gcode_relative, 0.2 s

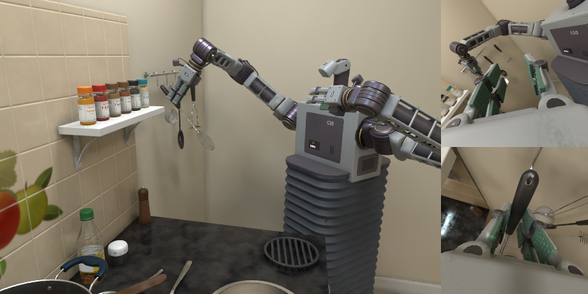R 662 -311 477, 42 -39 -82, -69 -72 -1, 23. L 380 222 505, -19 -97 -12, -89 22 -40, 46. Camera 1219 1022 643, -49 -83 -26, -86 50 0

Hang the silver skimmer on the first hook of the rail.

T1 G91 G1 X5.5 Y-5.9 Z-7.8 A-5.6 B-5.3 C0.3 S0.0
